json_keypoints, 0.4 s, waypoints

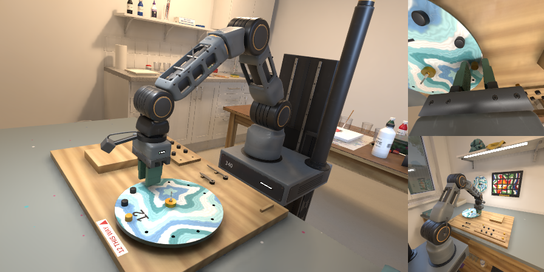R 558 18 66, 0 0 -100, -1 -100 0, 26. Base. Camera 858 517 393, -64 -69 -33, -75 65 12
{"arm": {"points": [557.9, 18.7, 185.9, 557.7, 41.0, 65.8, 557.4, -4.7, 66.0]}, "base": [0.0, 0.0, 0.000]}

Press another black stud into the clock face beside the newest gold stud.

{"arm": {"points": [434.8, -82.5, 205.1, 435.0, -59.9, 85.1, 434.7, -105.6, 85.2]}}
